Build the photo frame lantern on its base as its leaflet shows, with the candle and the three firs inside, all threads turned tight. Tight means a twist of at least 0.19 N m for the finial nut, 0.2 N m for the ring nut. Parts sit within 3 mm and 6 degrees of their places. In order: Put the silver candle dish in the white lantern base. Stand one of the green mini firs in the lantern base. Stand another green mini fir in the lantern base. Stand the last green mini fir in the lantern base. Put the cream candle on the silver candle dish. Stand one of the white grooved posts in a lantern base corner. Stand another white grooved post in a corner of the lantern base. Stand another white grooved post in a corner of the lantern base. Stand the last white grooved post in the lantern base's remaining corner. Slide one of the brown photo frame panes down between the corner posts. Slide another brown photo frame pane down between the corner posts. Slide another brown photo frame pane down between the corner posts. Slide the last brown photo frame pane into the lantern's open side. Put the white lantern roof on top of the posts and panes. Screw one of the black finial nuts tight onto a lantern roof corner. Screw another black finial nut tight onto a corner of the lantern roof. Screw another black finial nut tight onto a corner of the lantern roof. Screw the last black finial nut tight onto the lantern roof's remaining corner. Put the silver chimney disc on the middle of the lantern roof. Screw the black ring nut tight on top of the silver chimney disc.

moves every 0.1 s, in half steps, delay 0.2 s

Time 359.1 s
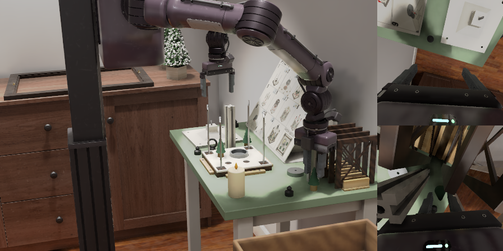C518 R579658610500600500567500425034e533543570 L519638770500600500410500456110e456534789

hold
hold
hold
hold
hold
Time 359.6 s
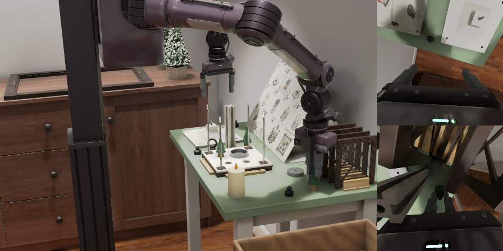C518 R579658610500600500567500425015e533543570 L519638770500600500410500456110e456534789

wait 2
R498484499
R496470500500502500500
R483462502500508500500
R465460506500518500500
